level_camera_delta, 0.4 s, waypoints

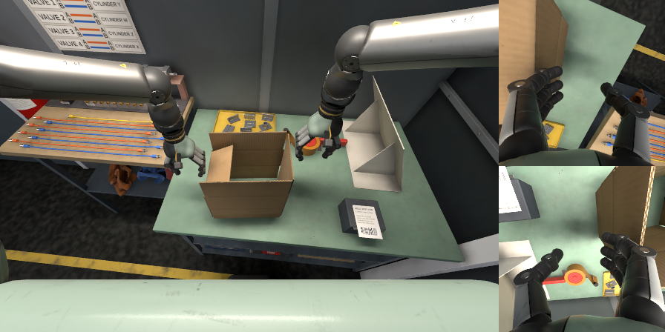R 201 487 388, -4 99 -10, -99 -3 11, 59, tips 0 -39 145, 23 38 147, 0 37 146, -23 38 146. L -207 565 376, 3 99 -10, -99 2 -15, 59, tips 0 40 145, 23 -37 147, 0 -38 146, -23 -38 147. Base. Head 0 55. Camera 749, 0 82 57, 100 0 0

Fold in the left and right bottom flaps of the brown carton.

R499490500512485496501t500500500i500500500m500500501r500501500 L503499501511514504501t500500501i500500500m500500500r500500500 B500500500
